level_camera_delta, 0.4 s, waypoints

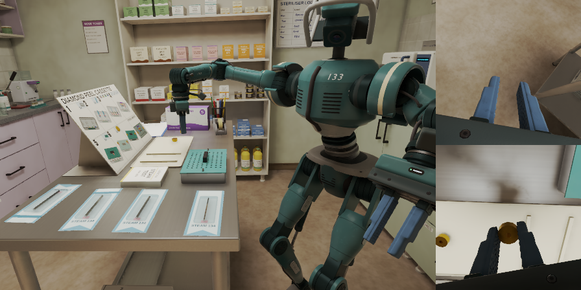R -148 272 1012, -1 100 1, 22 1 -97, 23. L 230 258 309, -56 77 -32, -48 1 88, 24. Base. Camera 367, -1 32 95, 100 3 0

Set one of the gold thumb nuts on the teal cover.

R570490440501436500477 L500501500500500500500 B500500500
